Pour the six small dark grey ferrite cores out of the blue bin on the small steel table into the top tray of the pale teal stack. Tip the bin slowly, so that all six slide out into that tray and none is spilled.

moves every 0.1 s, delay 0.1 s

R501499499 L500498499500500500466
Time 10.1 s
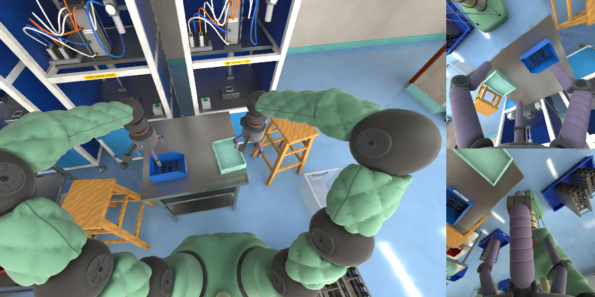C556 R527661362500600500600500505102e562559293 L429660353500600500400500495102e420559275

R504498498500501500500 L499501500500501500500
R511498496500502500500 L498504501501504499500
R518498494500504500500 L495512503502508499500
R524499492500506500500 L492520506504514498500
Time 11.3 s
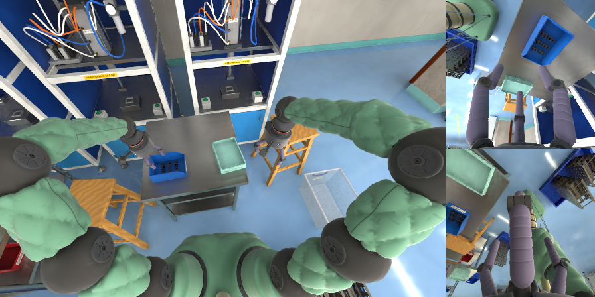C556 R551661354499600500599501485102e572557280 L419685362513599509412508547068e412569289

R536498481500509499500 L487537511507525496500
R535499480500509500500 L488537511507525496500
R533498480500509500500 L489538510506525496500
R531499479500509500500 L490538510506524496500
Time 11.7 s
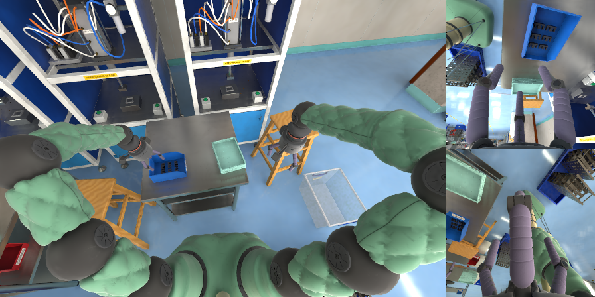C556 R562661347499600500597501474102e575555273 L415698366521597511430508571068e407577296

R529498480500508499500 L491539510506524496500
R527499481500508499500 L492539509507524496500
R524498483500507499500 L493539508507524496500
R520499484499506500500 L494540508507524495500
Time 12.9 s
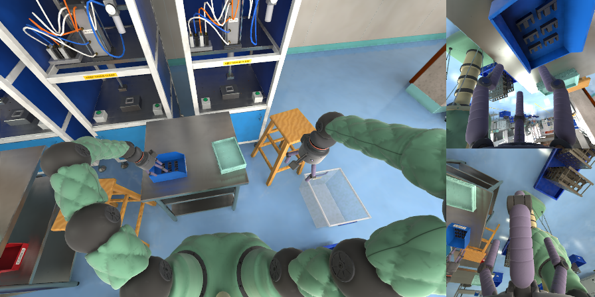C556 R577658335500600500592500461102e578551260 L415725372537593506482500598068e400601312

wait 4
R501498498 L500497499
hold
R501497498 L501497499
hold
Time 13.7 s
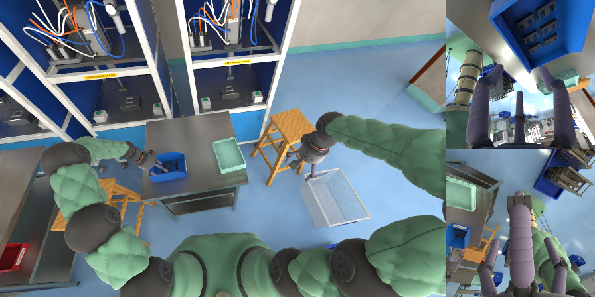C556 R575661338500600500593500462102e577554263 L412729372537593507480500598068e398604312

hold
L500498499
hold
L500499499
L501503499
L502509499
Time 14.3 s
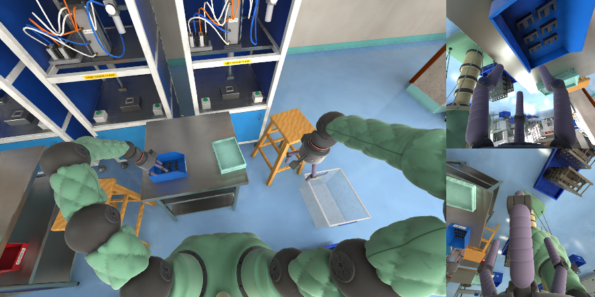C556 R575661338500600500593500462102e577554263 L412729372537593507480500598068e398605312

L504520499
L506529500
L507536500
L508537501
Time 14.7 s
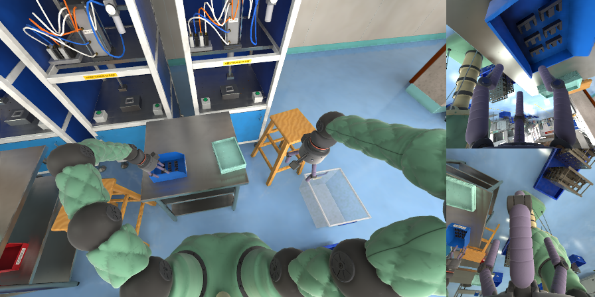C556 R575661338500600500593500462102e577554263 L413737372537593507480501598068e398611315

L507535501
L507532500
L505527500
L505523500
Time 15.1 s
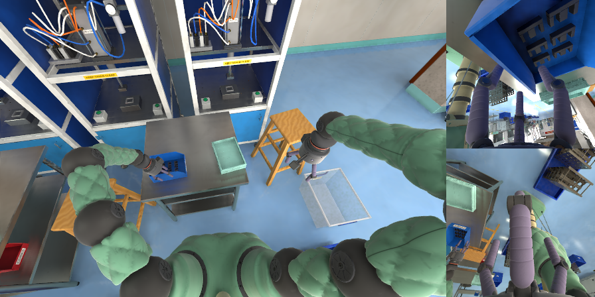C556 R575661338500600500593500462102e577554263 L416749373537593507480501598068e398620318

L504517500
L504513499
hold
L501503499
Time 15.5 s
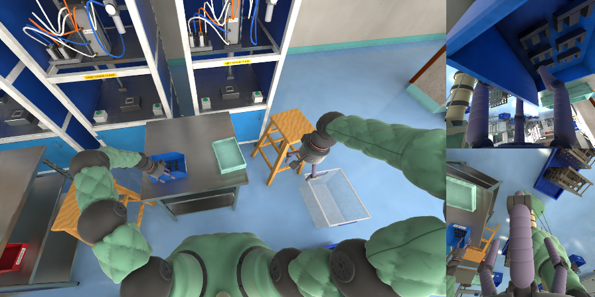C556 R575661338500600500593500462102e577554263 L417754373537593507480501598068e399625319

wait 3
L500498499500500500460
L500498499500500500460
L500498499500500500460
hold
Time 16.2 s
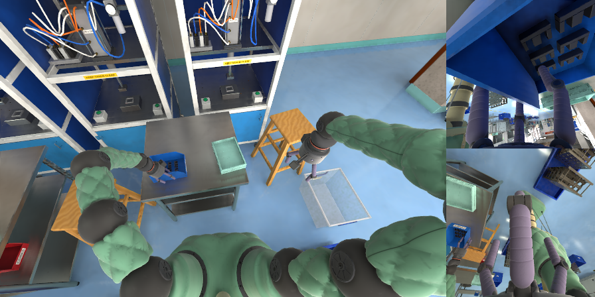C556 R575661338500600500593500462102e577554263 L417754373537593507480501598068e399625320

hold
L501498499501500500460
L501498499501500500460
L501498499500500500470
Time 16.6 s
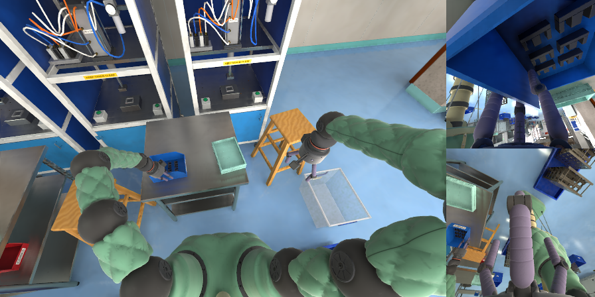C556 R575661338500600500593500462102e577554263 L417754373537593508480500598028e399625319

hold
hold
hold
hold
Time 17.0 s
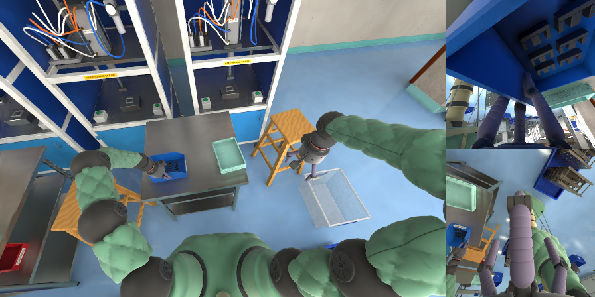C556 R575661338500600500593500462102e577554263 L417754373537593507480500598009e399625320

hold
L500494499501500500500
L501489500501500501500
L502481500
L504473502501501503500
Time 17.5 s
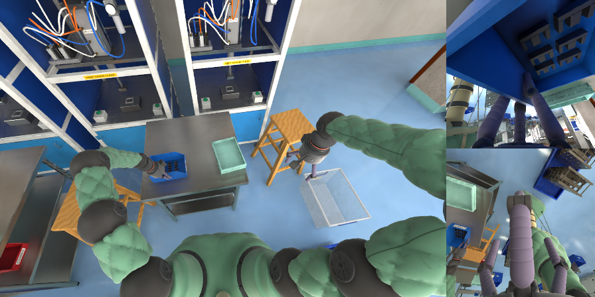C556 R575661338500600500593500462102e577554263 L417753373537593507480500598009e399623319

L509463504501503506500
L515453508500506509500
L524448512499510512500
L530447516499513515500
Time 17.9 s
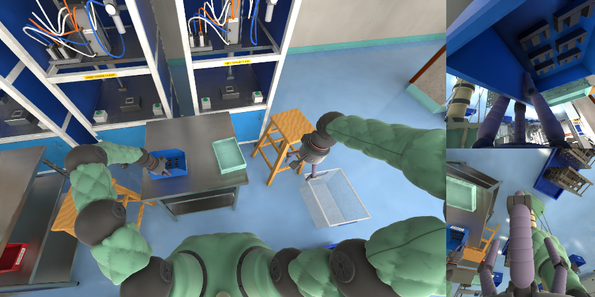C556 R577657335500600500592500461102e578551260 L423738374531595505486499599009e406607319

L537453520499515517500
L540459523500516518500
L543467524501517518500
L543472525502518517500
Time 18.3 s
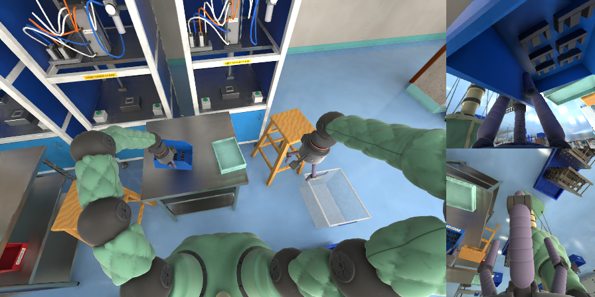C556 R575661338500600500593500462102e577554263 L432727381513599500501499600009e419601322

L543477525503519517500
L542481526504519516500
L542484526505519516500
L542486526505519515500
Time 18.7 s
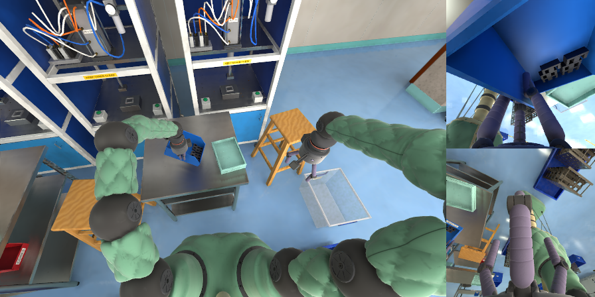C556 R575661338500600500593500462102e576554263 L445720390493600502522499598009e434600326

L541488526506519515500
L540489526507519515500
L539491526508519514500
L538492526509519514500
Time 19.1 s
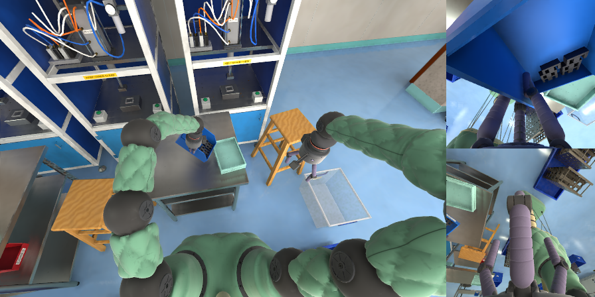C555 R582654335500600500593500463102e584547260 L466710395477597511542500591009e455595326

L537493526510519514500
L535494525511519514500
L533495524512518514500
L530495523513517513500
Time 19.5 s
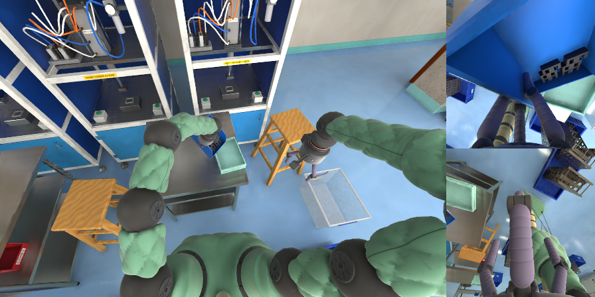C555 R582654335500600500593500463102e584547260 L478708404465590527561500579009e467599327

L527496521514516513500
L524497519514516513500
L520498516514514512500
L516499513513512511500
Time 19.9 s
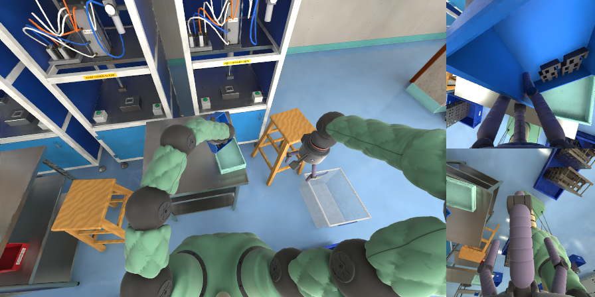C556 R575661338500600500593500462102e576554263 L480715414458578547575500567009e468611330

L511499509511508508500
L507499505508506505500
L503498502505503502500
hold
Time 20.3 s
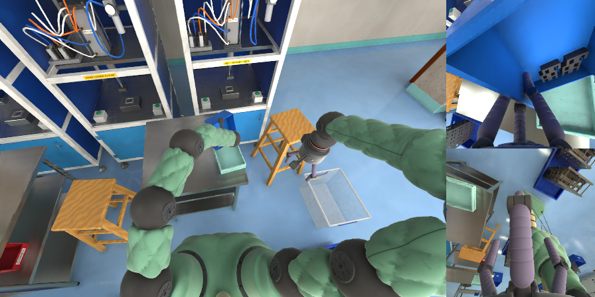C556 R575661338500600500593500462102e576554263 L484715418457568559581500559009e471614330

hold
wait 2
L499498498501500499500
L500498498502500500500
L501500496504500501500
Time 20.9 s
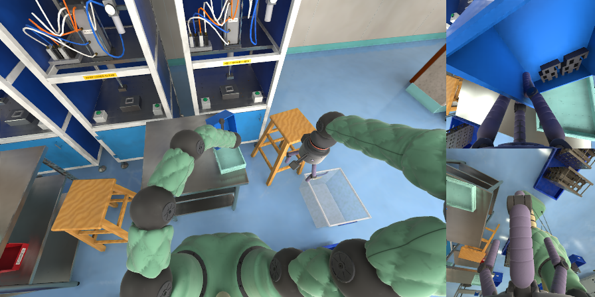C556 R575661338500600500593500462102e576554263 L484715418457567560581500558009e471614330

L502503494507500504500
L504507491510500506500e513516503
L506510489512500508500
L508512488514500509500
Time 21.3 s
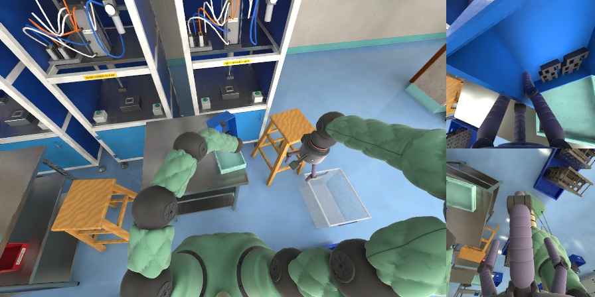C556 R575661338500600500593500462102e576554263 L486718416453559566581500559009e475618330

L508512487515499509500
L508511487515500509500
L507510487514500509500
L507507488512500509500
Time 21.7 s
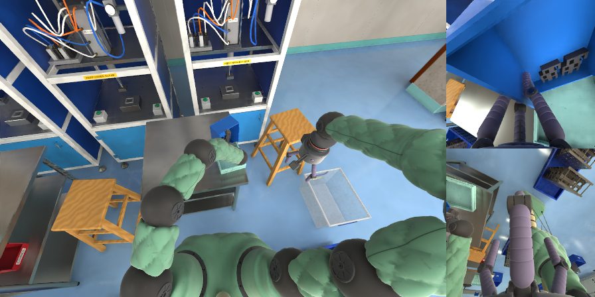C556 R575661338500600500593500462102e576554263 L488722412447542574581499559009e481628330

L506505489511500508500
L505502491510500506500
L504500492509500505500
L504499492508500505500
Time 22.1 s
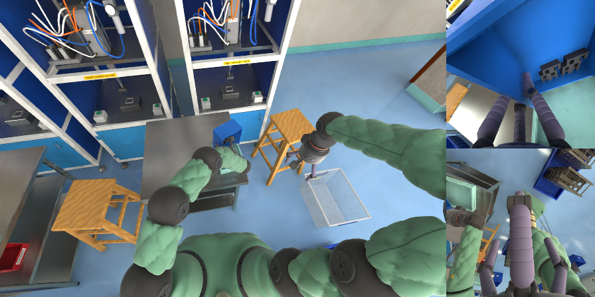C556 R575661338500600500593500462102e576554263 L490724409444529578581499559009e485635329

L503499493507500505500
L503500495507500504500
L502499499507500504500
L500500503507500504500
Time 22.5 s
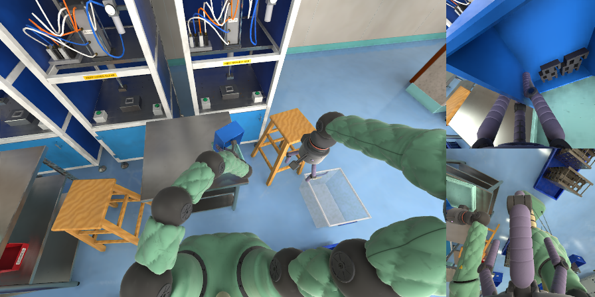C556 R575661338500600500593500462102e576554263 L491725408442520579581499559009e487641328

L499500507507500504500
L498500510507500504500
L498499511507500504500
L498499510507500504500
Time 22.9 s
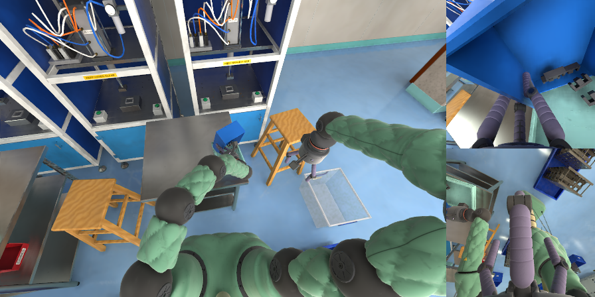C556 R575661338500600500593500462102e576554263 L491725411441511580581499559009e488648328

L499501507506500505500
L500501503506500505500
L501501500506500505500
L502501496506501504500
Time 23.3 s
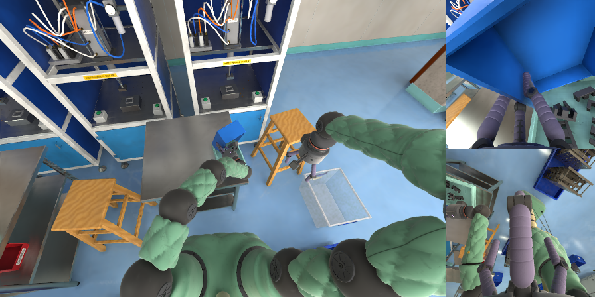C556 R575661338500600500593500462102e576554263 L492726413441503581581500559009e488655327

L502501494507501504500
L503501494507500504500
L503500494506500504500
L503498495505500504500
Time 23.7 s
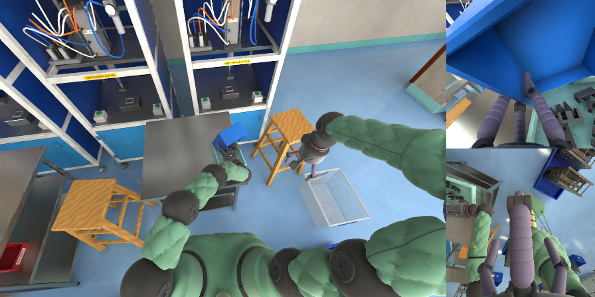C556 R575661338500600500593500462102e576554263 L493727412441494581581499559009e489661326

L502497496504500503500
hold
hold
L499498498
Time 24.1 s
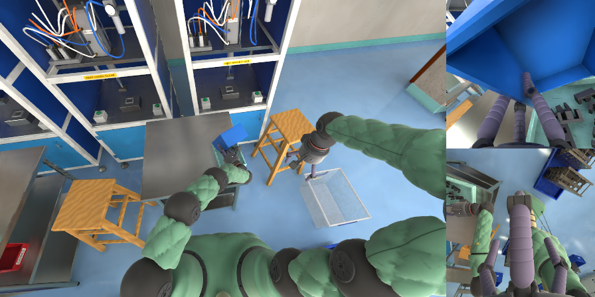C556 R575661338500600500593500462102e576554263 L493727411441490580581500559009e490663325

hold
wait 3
L498498499
hold
hold
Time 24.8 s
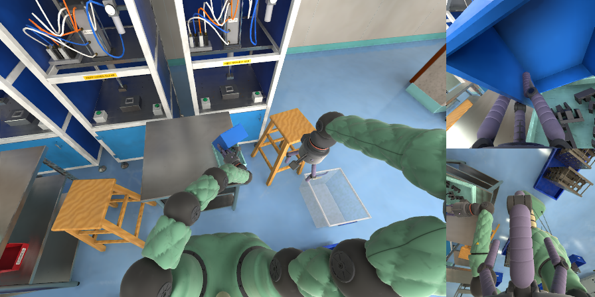C556 R575661338500600500593500462102e576554263 L493727411441490580581500559009e490663325

L498494499498500498500
L498490498496499497500
L498482497492498493500
L496476495488496490500
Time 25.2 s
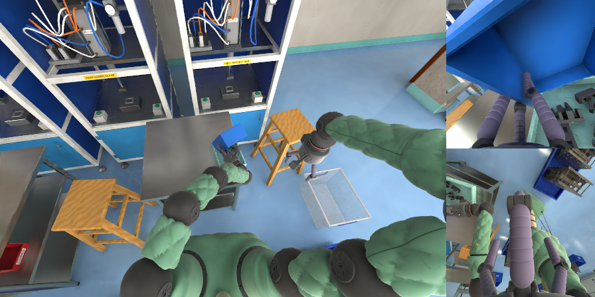C556 R575661338500600500593500462102e576554263 L493725411441493580581500559009e490658326

L492473493485493487500
L488474490483491485500
L484478488483490484500
L481481486483489483500
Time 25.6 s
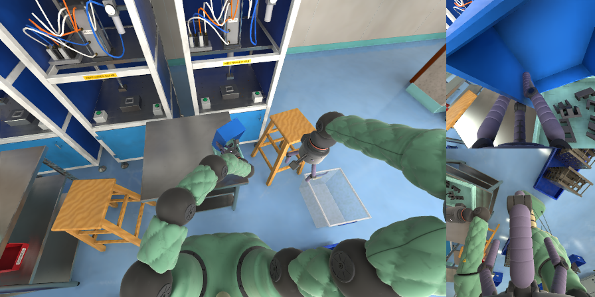C556 R575661338499600500593500462102e576554263 L491718409436515576576500565009e488637328

L478484485484488483500
L476487484485487483500
L473489483486487483500
L471490483486487483500
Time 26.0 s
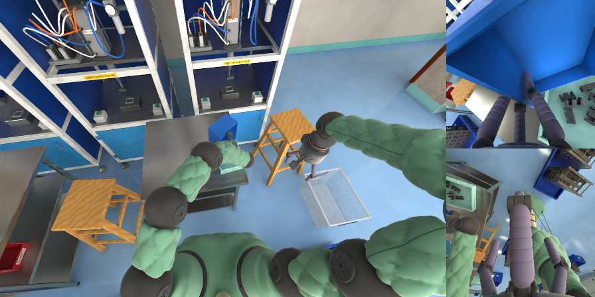C556 R575661338499600500593500462102e576554263 L484713404432540562567499574009e482620327

L469490482487486482500
L467492482488486482500
L466494481489486481500
L465497481489486481500
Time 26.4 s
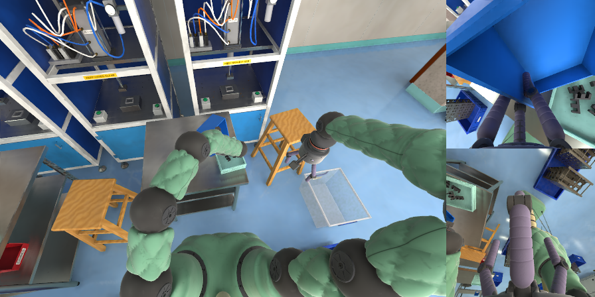C556 R575661338499600500593500462102e576554263 L474711399435562544555499584009e471608327

L464499481490486481500
L463501481490486481500
L463503481492486480500
L462504481492486480500
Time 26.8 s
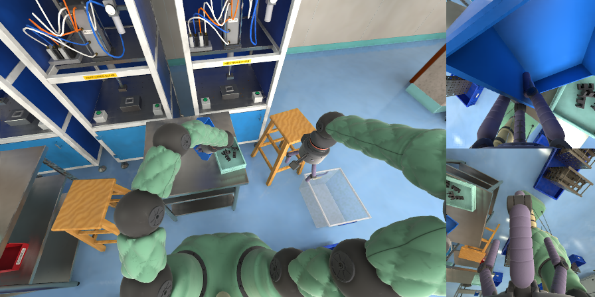C556 R575661338499600500593500462102e576554263 L462711393444579526541499591009e458600326

L462507482494486479500
L461510482494486479500
L461513482495486479500
L462514482495487479500
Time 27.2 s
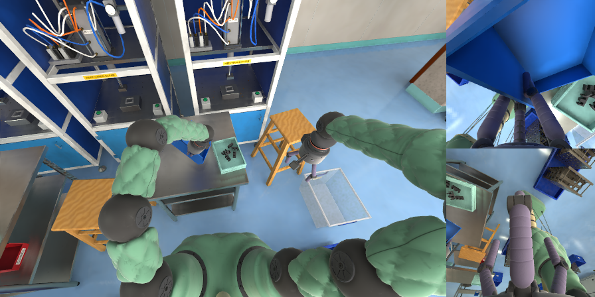C556 R575661338499600500593500462102e576554263 L450715387462592511526499597009e443597324

L463517483497487479500
L463519483498487479500
L464523483498486479500
L464525484499487478500
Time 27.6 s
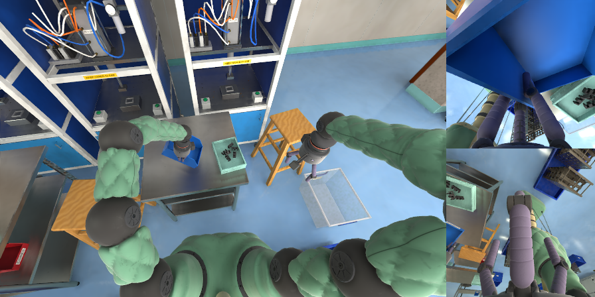C556 R575661338499600500593500462102e576554263 L438721382484599503511499599009e428597322

L466528485500487478500
L466531485501487478500
L467535486501487478500
L468538487502488478500
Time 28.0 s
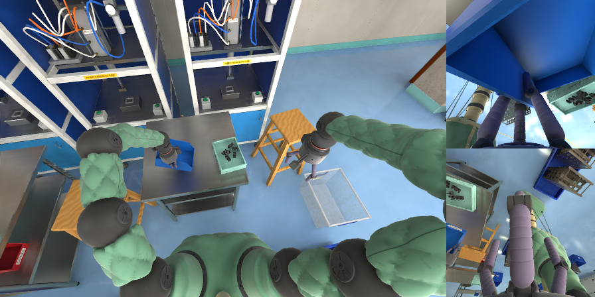C556 R575661338500600500593500462102e577554263 L427731377509600501495499600009e413604320

L472541488502489480500
L477540490503491482500
L484535493503493487500
L491528495502495491500
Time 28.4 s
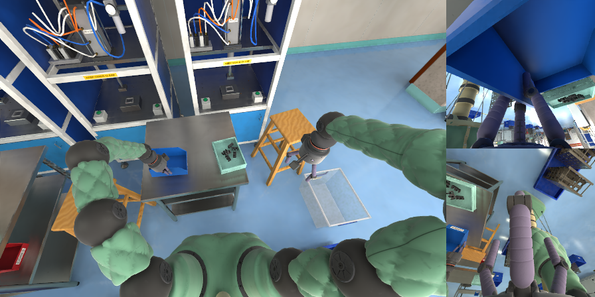C556 R575661338500600500593500462102e577554263 L418745373531595505483500599009e401617319

L496520497
L499514498501499498500
L499509499
L500507499
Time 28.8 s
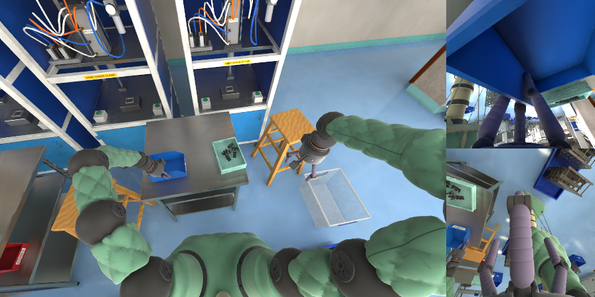C556 R577657335500600500592500461102e578551260 L419749373537593507482500598009e401620319

L500504499
L500502499500500500536
L500501499
hold
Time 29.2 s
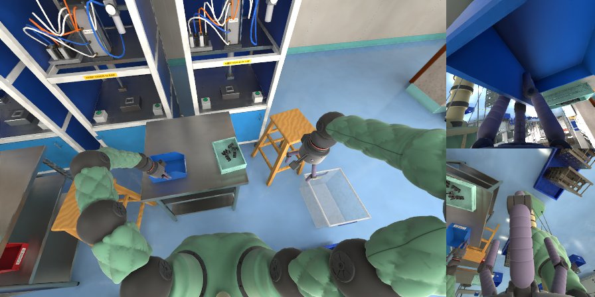C556 R575661338500600500593500462102e577554263 L416754373537593507480500598009e399625319

hold
R500499499
hold
hold
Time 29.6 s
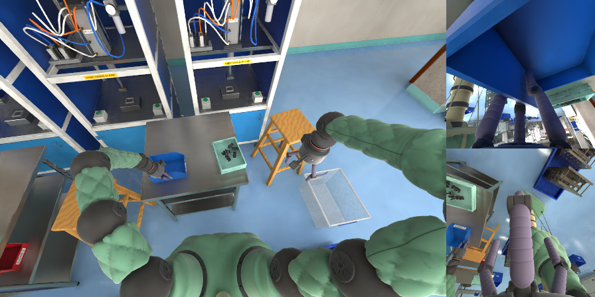C556 R575661338500600500593500462102e577554263 L416754373537593507480500598036e399625319

hold
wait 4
L502499499
hold
hold
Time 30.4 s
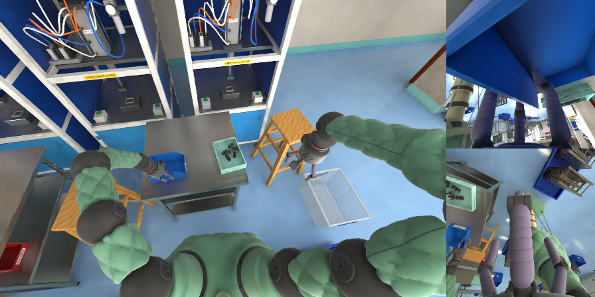C556 R575661338500600500593500462102e577554263 L417755373537593507480500598045e399625319

hold
hold
L499492499500500500523
L498485499
L495471498
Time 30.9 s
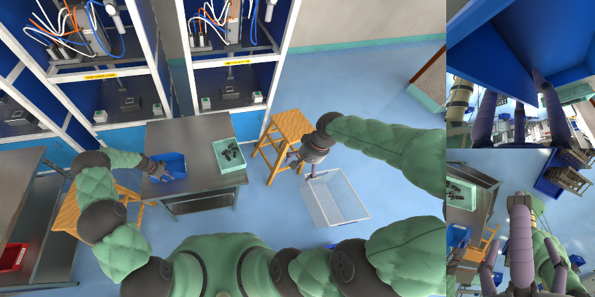C556 R575661338500600500593500462102e577554263 L416753373537593507480500598045e399624319

L493458497
L490446495
L490439493
L491439489
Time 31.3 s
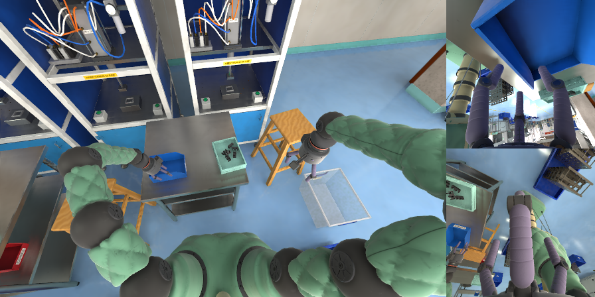C556 R575661338500600500593500462102e577554263 L414738372537593508480500598068e398611314

L494445486
L497458485
L499471487
L500484492
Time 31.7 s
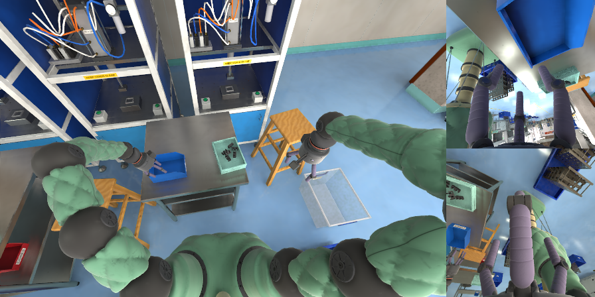C556 R575661338500600500593500462102e577554263 L412723368537593508480500598068e399599308

L500492496
hold
hold
hold
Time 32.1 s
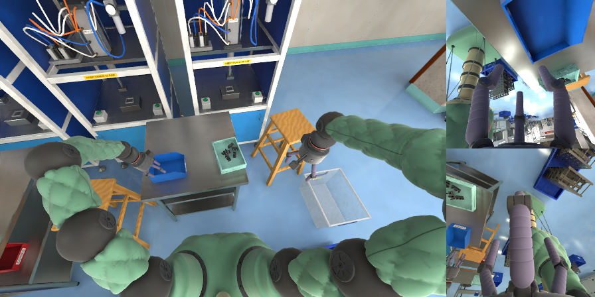C556 R575661339500600500593500462102e577554263 L412721367537593507480500598068e399597307

hold
hold
hold
hold
